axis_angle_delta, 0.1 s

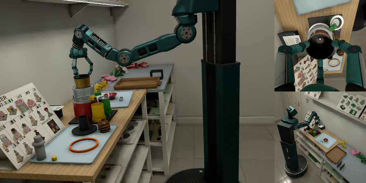R 638 -198 1050, 0 0 -100, -49 87 0, 72, tips 0 -43 152, 39 23 152, -39 22 152. Base. Camera 659 1332 1320, -21 -94 -26, -97 24 -9

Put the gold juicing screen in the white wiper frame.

position: 0.0 0.0 -2.7; gripper: 5.7; thumb: 0.0 0.6 -0.1; index: -1.3 -0.7 -0.3; middle: 1.3 -0.7 -0.3
base: 0.0 0.0 0.0
